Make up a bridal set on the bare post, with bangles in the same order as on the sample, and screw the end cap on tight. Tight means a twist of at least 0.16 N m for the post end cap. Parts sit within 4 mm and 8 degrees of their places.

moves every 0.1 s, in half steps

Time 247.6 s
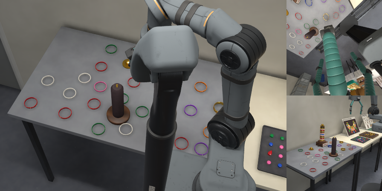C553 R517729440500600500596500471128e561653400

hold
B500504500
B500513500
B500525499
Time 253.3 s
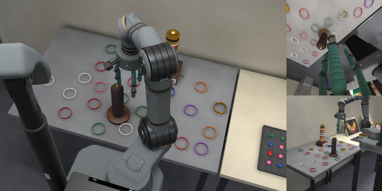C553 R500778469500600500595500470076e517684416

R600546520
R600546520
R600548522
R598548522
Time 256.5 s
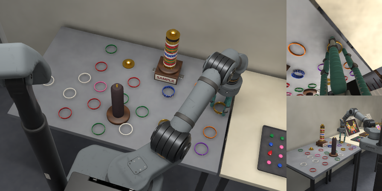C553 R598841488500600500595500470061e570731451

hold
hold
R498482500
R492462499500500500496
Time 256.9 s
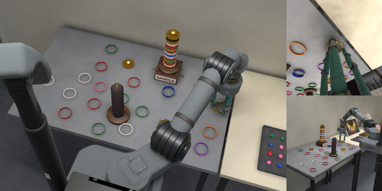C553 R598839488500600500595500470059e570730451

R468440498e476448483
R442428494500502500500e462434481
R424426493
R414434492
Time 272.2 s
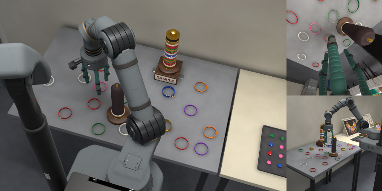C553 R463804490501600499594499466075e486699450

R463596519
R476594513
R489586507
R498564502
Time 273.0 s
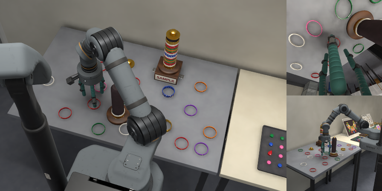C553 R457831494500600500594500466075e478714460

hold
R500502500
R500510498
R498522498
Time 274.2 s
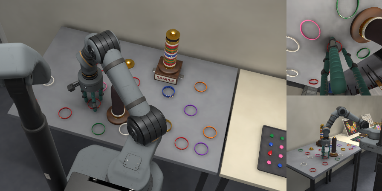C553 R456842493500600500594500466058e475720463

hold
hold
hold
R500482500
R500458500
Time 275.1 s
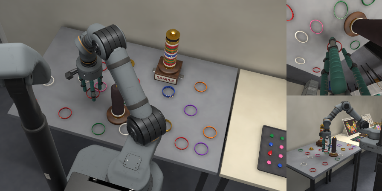C553 R457818493499600501594501466058e481707456

R516394490
R524396487
R535400483
R544404478
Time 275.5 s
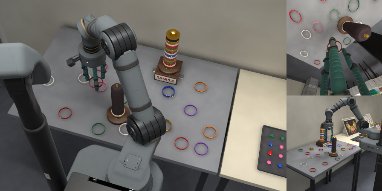C553 R463796490499600501594501466058e489695445

R558414472
R570428465
R578452461
R578474461
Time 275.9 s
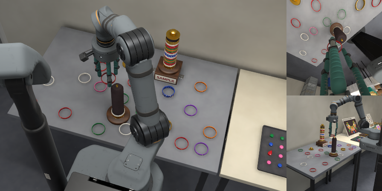C553 R478783482500600501594501466058e501688433

R557494472
R533508482
R513510492
R504504499
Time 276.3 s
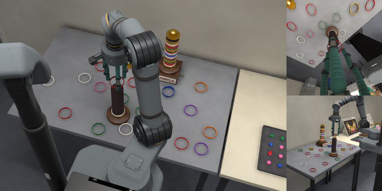C553 R484783479500600500594500466058e506686429

hold
hold
R500514502
R500530502
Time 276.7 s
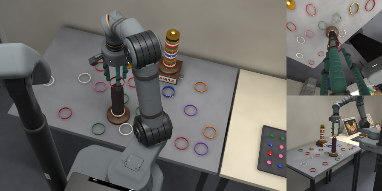C553 R484785479500600500594500466058e506687429

R502544500
R500550500
R500562500
R500574500
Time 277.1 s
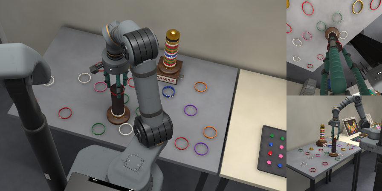C553 R484798479500600500594500466058e504689434

R502584502
R502588502
R502582502
R502574502
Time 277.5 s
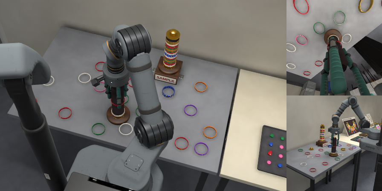C553 R484816479501600500594499466058e499695444

R502554502
R502534500502500500518
R502516500500500500500
R502508502
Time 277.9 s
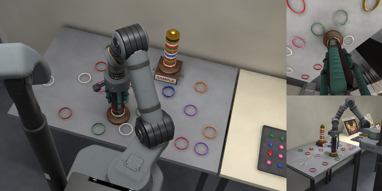C553 R484823479500600500594500466066e498699449

hold
hold
hold
hold
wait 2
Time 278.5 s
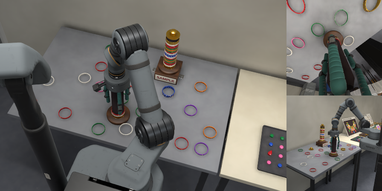C553 R484823479500600500594500466076e497700450

R500482500
R500458500
R500430498
R500408498
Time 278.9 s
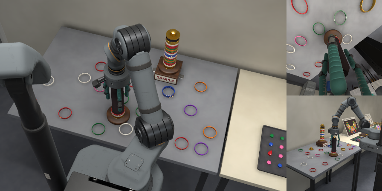C553 R484814479500600500594500466076e500695444

R500396500500500500500
R500394500
R502396502
R503400506
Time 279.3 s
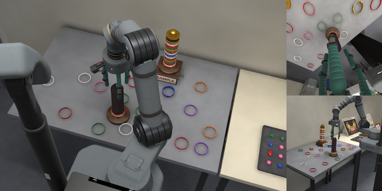C553 R484792479500600501594501466076e505687432

R509420523
R514448542
R521492564
R527530579
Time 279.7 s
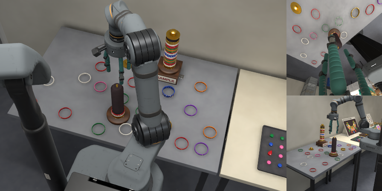C553 R487780488500600500594500466076e505688434

R529558581e503542577
R530570577e506548576
R528578571
R525582568
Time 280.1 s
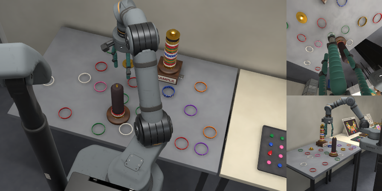C553 R494794504500600499594499466076e505698451

R521584564
R522586562
R520590557
R519592553
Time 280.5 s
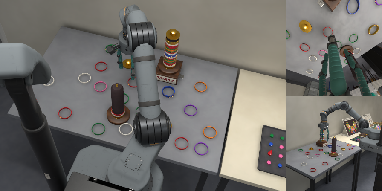C553 R498812517500600499594499466076e505711466

R516590547
R515582538
R509562523
R504540513
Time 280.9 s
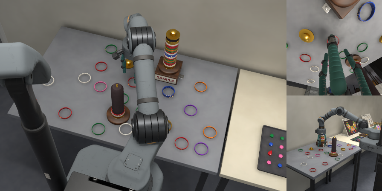C553 R501829524500600499594499466076e506725475

R501518506
hold
hold
hold
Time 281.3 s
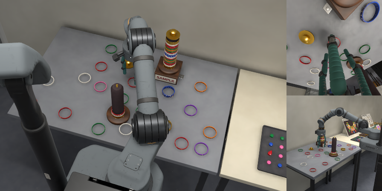C553 R501831525500600500594500466076e506726475

R500510498
R500522498
R500536498
R500542498
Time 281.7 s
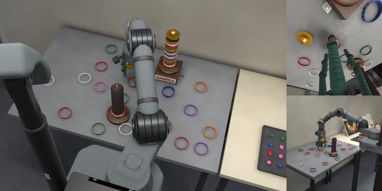C553 R501836525500600500594500466076e506728476

R500534500
R500522500500500500479
R500512500
R500508500
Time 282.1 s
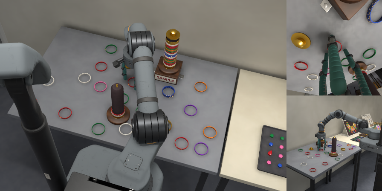C553 R501841524500600500594500466071e505732477

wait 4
R500500500500500500497
R500500500500500500497
R500500500500500500497
R500500500500500500497
R500498500500500500497
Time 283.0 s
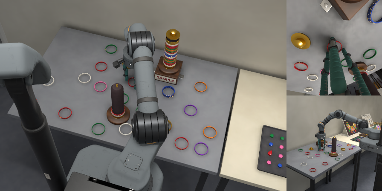C553 R501842525500600500594500466058e505732478

R500482500500502500497
R498458498500504500497
R497428494500510500500
R495404489500514500500
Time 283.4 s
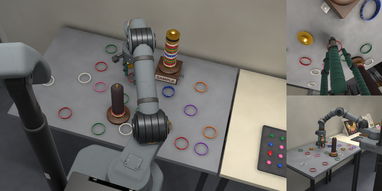C553 R501830524500600501592500461058e506726475

R495396481500516500500
R492396473498518500500
R487400462496518499500
R482402455496518499500
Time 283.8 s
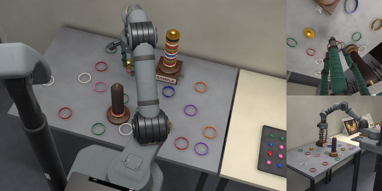C553 R499808518500600501586500450058e506710465

R479408447498518500500
R476414438498518500497
R476422428496518499497
R473430421496518499497
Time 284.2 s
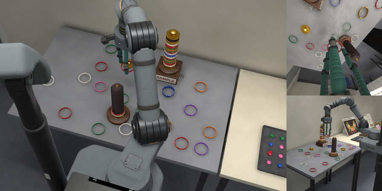C553 R494790504500600501579501438058e505697451

R468440415498518500500
R464452408496518499497
R466470408496516501497e506472430
R469490417496514501500e508480441
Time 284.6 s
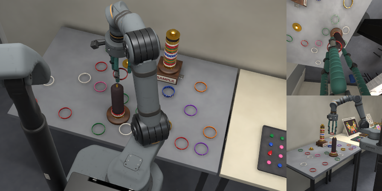C553 R486781485500600501571501429058e505688434

R480508443496510499497e505490466
R488516470498504500497e499496490
R495514489498502502497
R499506496498500502500
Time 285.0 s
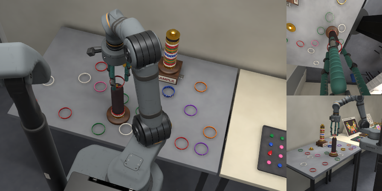C553 R484783479500600500568500427058e506686429

R500502500498500500497
R500500500500500500497
R500502500
R500514498
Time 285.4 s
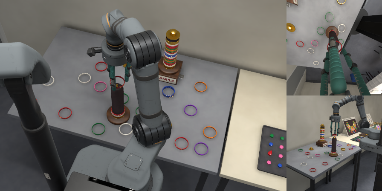C553 R484784479500600500568500427058e506686429

R500528498500500500497
R500542498
R500552500
R502562500
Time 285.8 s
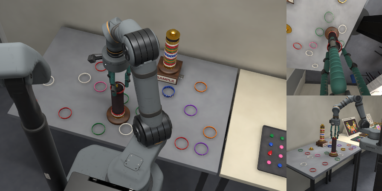C553 R484794479500600500568500427058e504687432

R502574500
R502584500
R502586500
R502584500
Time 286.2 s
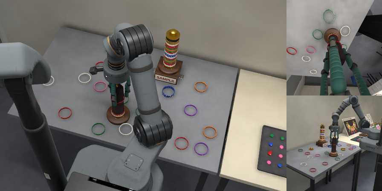C553 R484812479500600500568500427058e501693442

R502576498
R502554500
R502534500500500500517
R502518500
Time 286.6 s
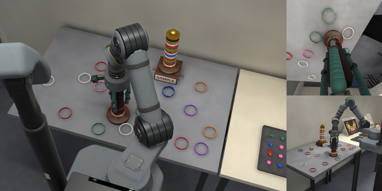C553 R484822479500600499568500427061e498698449

R502510500
hold
hold
hold
hold
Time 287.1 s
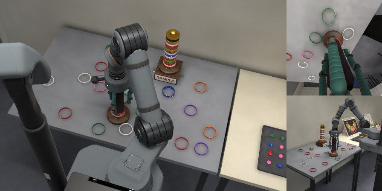C553 R484823479500600500568500427075e497699450

hold
hold
R500480500500502500500
R500458500500506500500
R500428500500510500500
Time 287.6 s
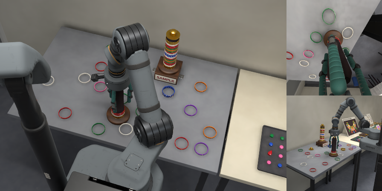C553 R484819479500600500567500425075e498697447

R500406500500512500500
R500396500500514500500
R500394498500514500500
R502394498498514500500
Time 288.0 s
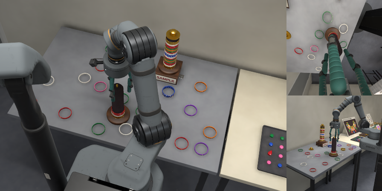C553 R485797479499600501559501419075e504688434

R508398501498514500500
R525422506498512498500
R545452508498510498500
R561502511498512500500
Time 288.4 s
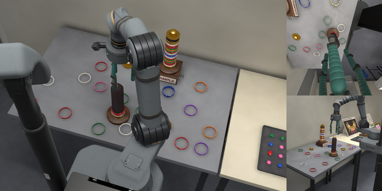C553 R490780480500600501552501414075e508685427

R571544514498514500500
R565576513498514500500
R553590509500514500500
R541598508502514498500
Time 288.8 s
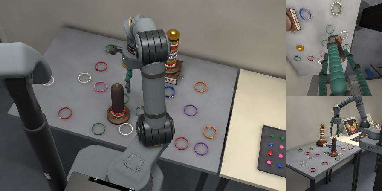C553 R503794482499600499542500409075e513688434

R533600507502514498500
R525602506502514500500
R520604505502514500500e508546560
R514600502502512500500
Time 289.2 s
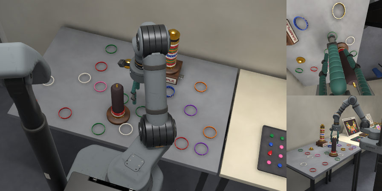C553 R509816483500600499533499405075e514696447

R508588501502512500500
R504564503
R500540502
R500518500
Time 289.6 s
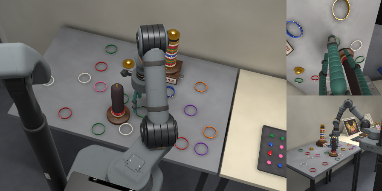C553 R510831484499600500527500404075e514704456

hold
hold
hold
R500522498
